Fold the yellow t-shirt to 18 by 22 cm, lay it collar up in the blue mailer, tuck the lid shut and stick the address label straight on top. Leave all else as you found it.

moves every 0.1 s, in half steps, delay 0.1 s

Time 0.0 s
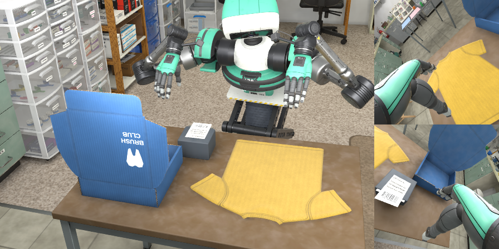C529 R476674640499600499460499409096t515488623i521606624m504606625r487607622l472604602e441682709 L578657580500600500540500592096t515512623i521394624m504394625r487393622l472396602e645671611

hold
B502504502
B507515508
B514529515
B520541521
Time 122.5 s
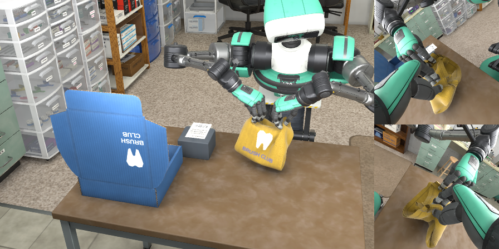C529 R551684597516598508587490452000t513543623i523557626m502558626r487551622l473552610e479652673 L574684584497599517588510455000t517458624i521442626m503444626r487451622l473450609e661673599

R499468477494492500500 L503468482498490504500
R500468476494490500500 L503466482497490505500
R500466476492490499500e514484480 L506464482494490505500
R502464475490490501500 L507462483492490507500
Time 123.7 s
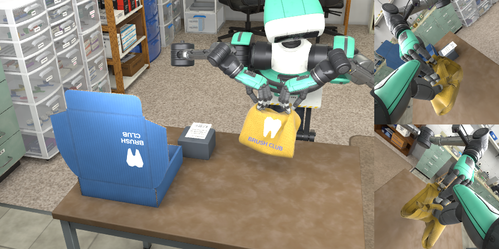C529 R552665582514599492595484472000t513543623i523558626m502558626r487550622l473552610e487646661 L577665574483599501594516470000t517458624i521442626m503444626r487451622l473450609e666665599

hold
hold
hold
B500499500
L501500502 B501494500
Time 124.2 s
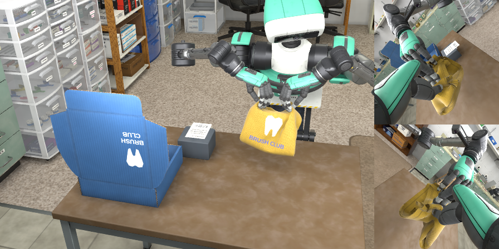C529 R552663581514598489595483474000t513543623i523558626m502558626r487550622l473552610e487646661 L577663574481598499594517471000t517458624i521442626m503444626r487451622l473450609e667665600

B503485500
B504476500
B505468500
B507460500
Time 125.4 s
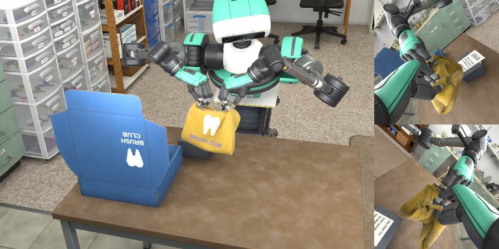C529 R499663587514598489595484474000t513543623i523558626m502558626r487550622l473552610e434646667 L524663580481598499594517471000t517458624i521442626m503444626r487451622l473450609e614665606

B512429500
B512431500
B511435500
B510440500
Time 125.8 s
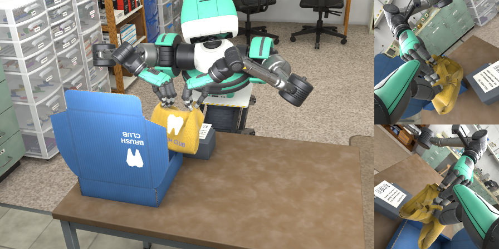C529 R469663591514598489595483474000t513543623i523558626m502558626r487550622l473552610e404646671 L494663583482598499594517471000t517458624i521442626m503444626r487451622l473450609e584665609

B509445500
R504498502500500500500 B509451500
B507459500
B506467499
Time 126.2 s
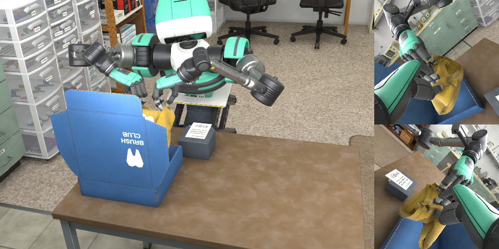C529 R445663594515598489595483474000t513543623i523558626m502558626r487550622l473552610e381646673 L470663586482598499594517471000t517458624i521442626m503444626r487451622l473450609e560665612

B504475500
R504496502 B503484500
B501493500
hold
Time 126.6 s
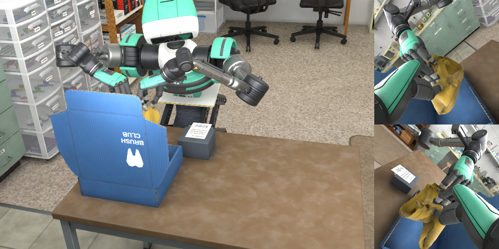C529 R434663595515598489595483474000t513543623i523558626m502558626r487550622l473552610e369646675 L458663587482598499594517471000t517458624i521442626m503444626r487451622l473450609e549665613

hold
hold
hold
hold
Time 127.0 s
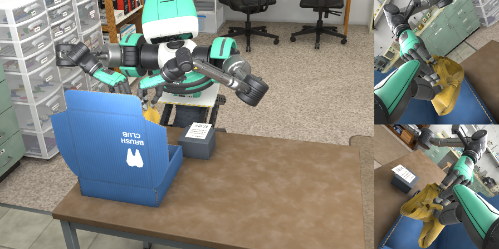C529 R434663595514598489595483474000t513543623i523558626m502558626r487550622l473552610e369646675 L459663587481598499594517471000t517458624i521442626m503444626r487451622l473450609e549665613

hold
hold
hold
hold
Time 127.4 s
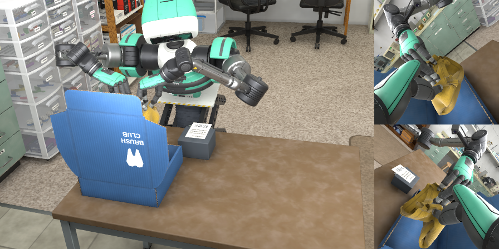C529 R434663595514598489595483474000t513543623i523558626m502558626r487550622l473552610e369646675 L459663587481598499594517471000t517458624i521442626m503444626r487451622l473450609e549665613

hold
hold
hold
hold
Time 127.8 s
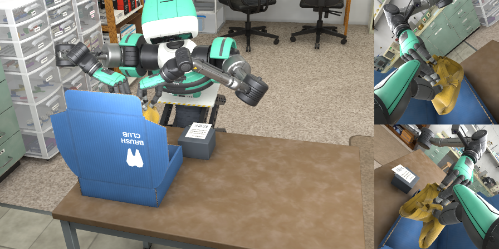C529 R434663595514598489595483474000t513543623i523558626m502558626r487550622l473552610e369646675 L459663587481598499594517471000t517458624i521442626m503444626r487451622l473450609e549665613

hold
hold
hold
hold
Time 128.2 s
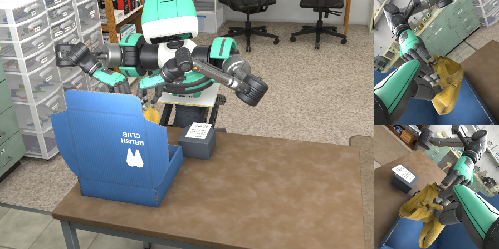C529 R434663595514598489595483474000t513543623i523558626m502558626r487550622l473552610e369646675 L459663587481598499594517471000t517458624i521442626m503444626r487451622l473450609e549665613

R499500490502502499500 L499500490502498499500
R496502480504504499500 L497502479504496499500
R495504473504506499500 L495504473504494499500
R496504471504506499500 L495504473504494499500
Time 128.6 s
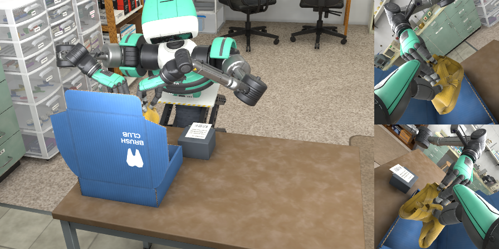C529 R433664592515598491594483471000t513543623i523558626m502558626r487550622l473552610e370646673 L458664585482598500595517473000t517458624i521442626m503444626r487451622l473450609e548665613

R497506469504506499500 L496504471504492499500t501480491i499516494m501508496
R497508469504506499500 L497506469504492499500t501476489i499518493m501509496
R495510467504508499500 L495510467504492499500t502472486i498520491m501510495
R494512468504508499500 L495512467504492499500t502469483i497522490m501512494
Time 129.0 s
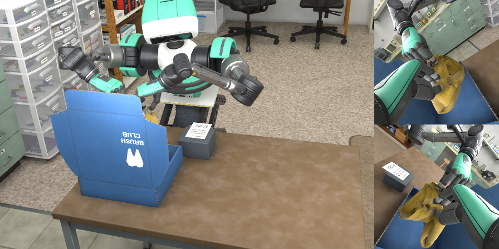C529 R432665586516599494593483467000t513543623i523558626m502558626r487550622l473552610e374647669 L457665578483598503596517479000t518458624i523443627m504444626r487451622l473450609e544664612

R494514468506508498500 L494512468507492499500t503466481i497524489
R494514468506508498500e520496480 L494512468507492499500t504464479i499525488m501513493
R495516467506508498500 L495516467506490498500
R495516467504508499500 L497518469505490496500
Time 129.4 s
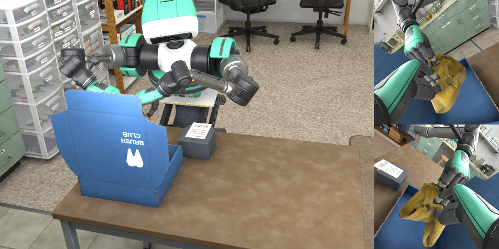C529 R431668579517599497590483461000t513543623i523558626m502558626r487551622l473552610e378647665 L456668571483598507597517485000t517458623i521442626m503444626r487450622l473450609e540664612

R495522467507510499500 L495522467505490496500
R494526466507512499500 L493524467506488498500
R493530467507512499500 L493528467506488498500
R492530470507512499500 L494530468506490498500
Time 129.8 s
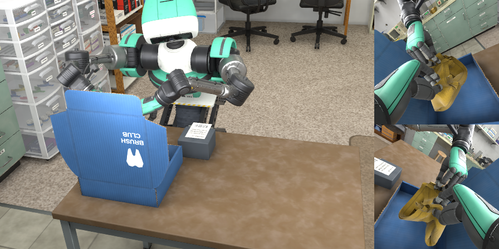C529 R430673572518598501587485453000t513543623i523557626m502558626r487551622l473552610e383648660 L455673564485598511599516494000t517457623i521442626m503444626r487450623l473450609e536663612

R493532474506510500500 L496532474506490498500
R496534480503506500500 L497534481503492497500
R498536489503504500500 L498536489
R499536496 L499536496500498500500
